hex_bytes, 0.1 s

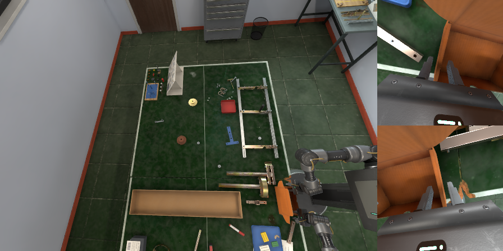R 695 1518 3, -21 98 0, 2 0 100, 36. L 693 1518 -205, -21 98 0, 2 0 100, 36. Base. Camera 1584, -10 93 37, 99 10 0

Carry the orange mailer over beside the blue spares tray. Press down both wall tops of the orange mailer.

8007837D7800800800AB58098727CD800800800AC8800800800
